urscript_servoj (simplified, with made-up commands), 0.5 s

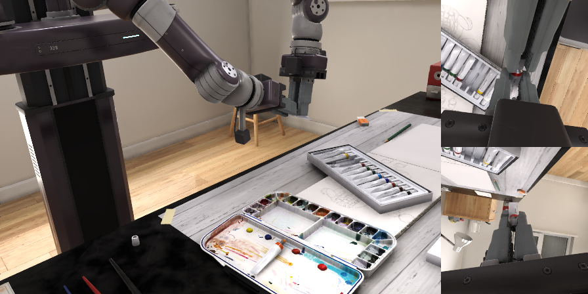R joints -41 57 69 13 101 44 -154, 397 302 158, -1 89 -46, -93 -17 -31, 11. L joints 34 37 40 84 37 28 -155, 397 337 146, 9 -28 -96, -100 -5 -8, 15. Torso joints 794. Camera 960 -343 427, -72 57 -38, 64 76 -7
right: servoj([-0.7112, 0.9922, 1.1985, 0.2352, 1.7587, 0.7650, -2.6899])
right: rq_move(224)
left: servoj([0.5857, 0.6449, 0.6957, 1.4738, 0.6407, 0.4933, -2.7077])
left: rq_move(213)
set_torso([0.794])

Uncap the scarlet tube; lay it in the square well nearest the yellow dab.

right: servoj([-0.7019, 0.9639, 1.2249, 0.2447, 1.7591, 0.7720, -2.6934])
right: rq_move(232)
left: rq_move(223)
